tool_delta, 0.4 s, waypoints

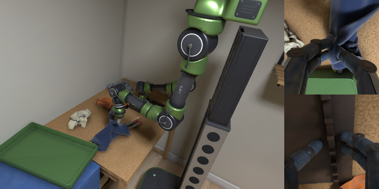R 115 910 1265, 0 100 0, -52 0 -85, 30, tips 0 -24 145, 12 23 147, -12 23 146. L -84 796 933, -27 92 27, 62 38 -68, 0, tips 0 7 146, 12 -7 148, -12 -7 148. Base. Camera 939, 7 52 85, 99 -13 0

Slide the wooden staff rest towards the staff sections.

R501500459500495502501t500501500i500500500m500500500 L500497499500500500500t500481490i500515493m500515493 B500500500
